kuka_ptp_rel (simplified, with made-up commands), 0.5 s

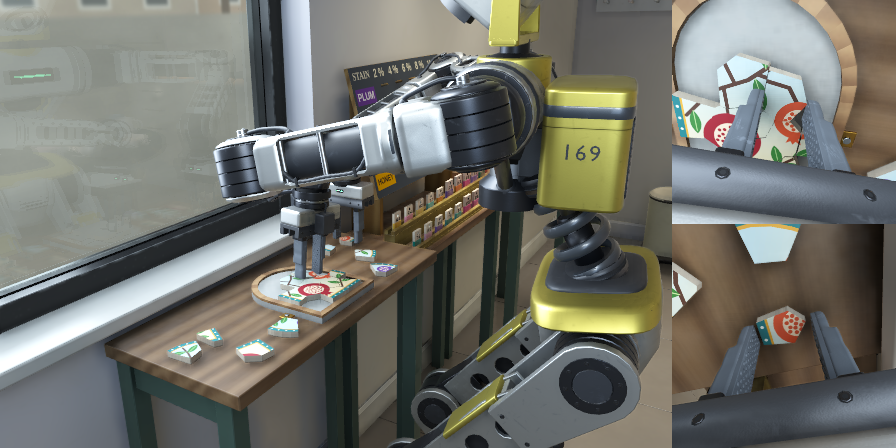R joints 89 54 -114 105 -98 67 -26, 413 -254 20, 0 -1 -100, 98 -20 0, 46. L joints 77 8 -98 91 75 -87 68, 391 -17 35, 3 10 -99, -29 -95 -11, 35. Torso joints 275. Base. Camera -106 953 488, 39 -86 -32, -91 -40 -3

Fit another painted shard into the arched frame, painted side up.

R: PTP_REL {A1 0.62, A2 0.50, A3 0.36, A4 0.75, A5 0.35, A6 0.63, A7 -0.11}
R: GRIP(33.5)
L: PTP_REL {A1 0.35, A2 0.09, A3 0.33, A4 0.32, A5 0.33, A6 -0.41, A7 0.08}
L: GRIP(49.6)
